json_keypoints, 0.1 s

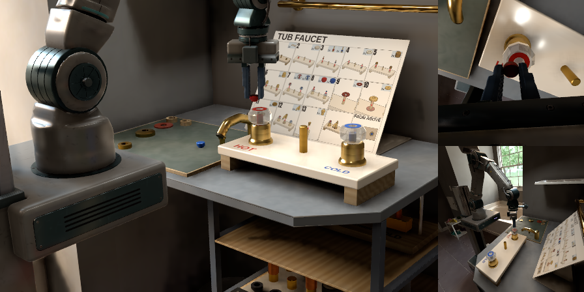R 528 -38 178, 0 1 -100, 48 -88 0, 20. Base. Camera -558 -961 496, 69 66 -30, 68 -73 -4
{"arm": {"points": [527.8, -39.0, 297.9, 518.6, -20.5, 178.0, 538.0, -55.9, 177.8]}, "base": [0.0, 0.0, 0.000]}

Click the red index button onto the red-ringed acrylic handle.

{"arm": {"points": [531.3, -50.9, 286.1, 527.0, -41.1, 166.2, 536.6, -58.6, 166.1]}}
